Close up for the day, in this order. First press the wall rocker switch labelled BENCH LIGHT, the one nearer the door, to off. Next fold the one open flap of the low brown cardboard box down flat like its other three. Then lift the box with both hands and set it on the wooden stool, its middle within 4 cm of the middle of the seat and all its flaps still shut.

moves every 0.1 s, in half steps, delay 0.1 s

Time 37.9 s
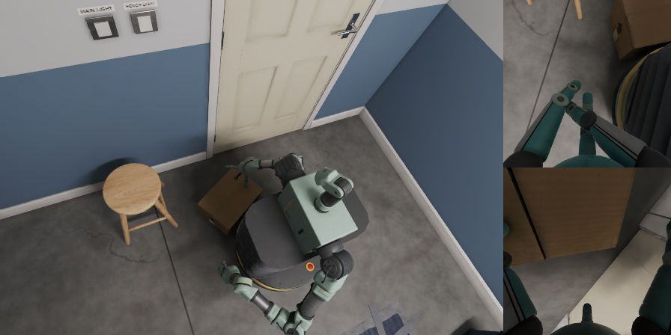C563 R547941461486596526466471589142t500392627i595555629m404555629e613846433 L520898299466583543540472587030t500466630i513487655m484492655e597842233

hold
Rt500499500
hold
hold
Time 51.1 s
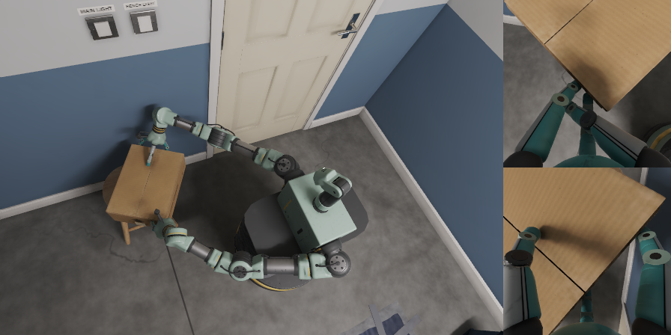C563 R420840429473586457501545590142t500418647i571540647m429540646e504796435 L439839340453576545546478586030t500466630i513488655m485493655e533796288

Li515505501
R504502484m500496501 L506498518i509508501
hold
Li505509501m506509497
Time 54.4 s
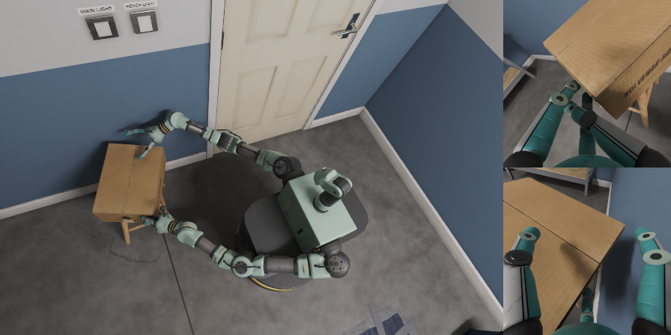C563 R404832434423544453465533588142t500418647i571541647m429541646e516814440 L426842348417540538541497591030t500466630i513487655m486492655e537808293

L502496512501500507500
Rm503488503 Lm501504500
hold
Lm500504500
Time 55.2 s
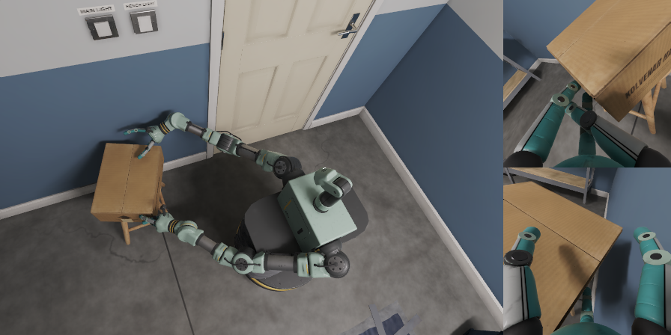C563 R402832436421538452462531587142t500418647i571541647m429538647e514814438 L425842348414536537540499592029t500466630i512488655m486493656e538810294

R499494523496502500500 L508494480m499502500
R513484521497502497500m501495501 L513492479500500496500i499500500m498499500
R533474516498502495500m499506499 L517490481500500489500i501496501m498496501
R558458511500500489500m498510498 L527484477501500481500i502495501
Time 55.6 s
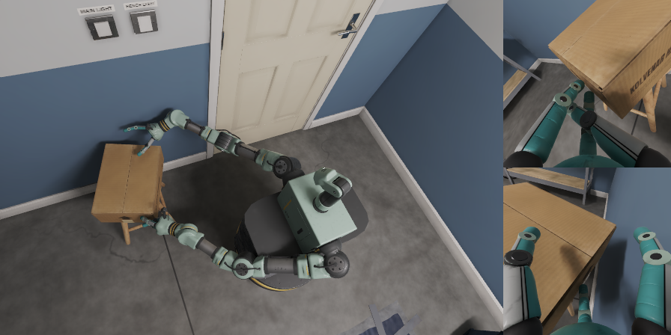C563 R402832439421538452463533587142t500418647i571541647m431530649e513811439 L426842345415537537540499592026t500466630i511493654m485496655e538811290

R579444509502500486500m499510498 L536480471501500472500
R591436505501500483500 L553472466500502468500
R596434503499500482500m499502499 L564464466501502466500
R597436501499498480500e565470568 L575460464501500466500
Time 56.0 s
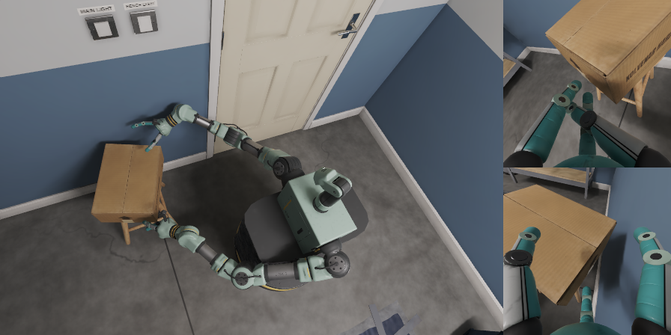C563 R415823441424545453467535587142t500418647i571541647m430540647e526813451 L432839340421549538539493592030t500466630i513488655m485493655e537807279

R595436500499498480500e556466558 L579458466501500466500
R581444499501498483500e546466545 L571462469501502470500
R565456499501498487500 L558468474501502477500
R539472499 L535480484500500485500
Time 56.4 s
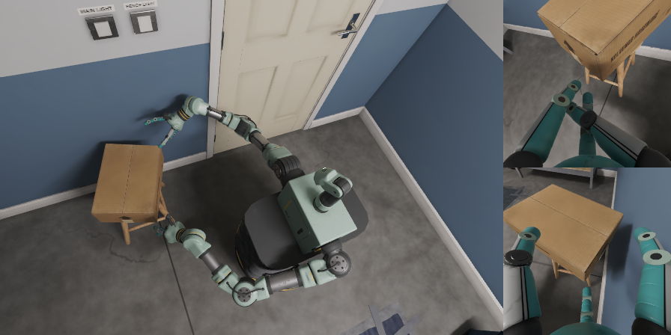C563 R432813441430553453471539587142t500418647i571541646m429541646e538808462 L446833334433564538537484592030t500466630i513488655m485492655e537799264

R519486501500500496500 L516490493
hold
hold
R503496499
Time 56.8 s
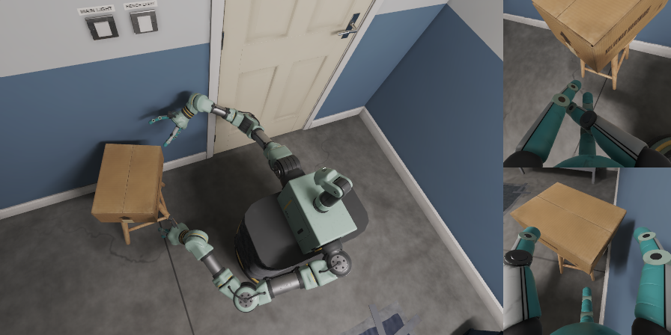C563 R437810441432556453472540587142t500418647i571541646m429541646e541806465 L450831332438569538536482592030t500466630i513488655m485492655e538796261

hold
hold
L502496501
R504494500 L502494501
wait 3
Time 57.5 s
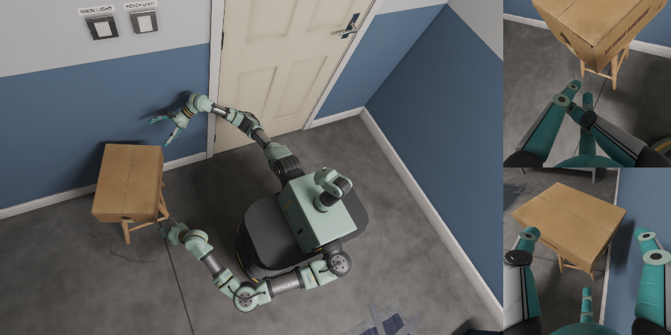C563 R437809441432556452472540587142t500418647i571541646m429541646e541805465 L450831332438569538536482592030t500466630i513488655m485492655e537796261

hold
hold
hold
hold
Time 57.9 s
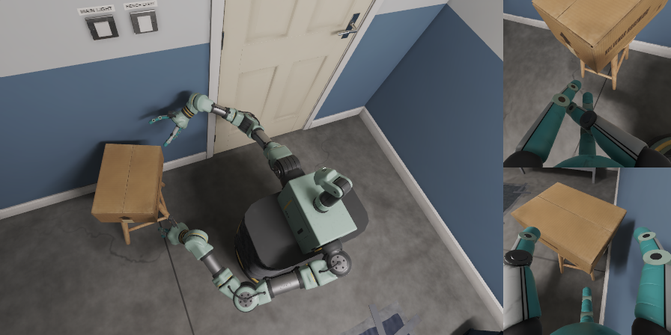C563 R437809441432556452472540587142t500418647i571541646m429541646e541805465 L450831332438569538536482592030t500466630i513488655m485492655e537795261

hold
hold
hold
hold
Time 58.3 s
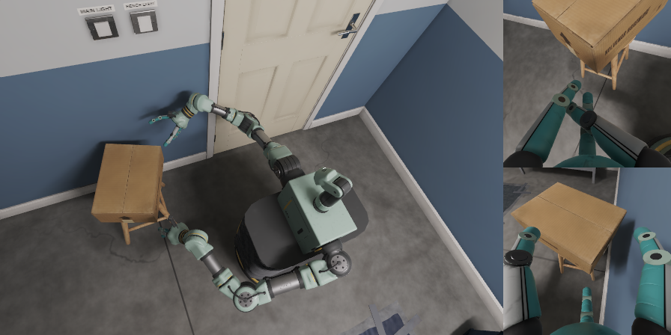C563 R437809441432556452472540587142t500418647i571541646m429541646e541805465 L450831332438569538536482592030t500466630i513488655m485492655e537795261

done
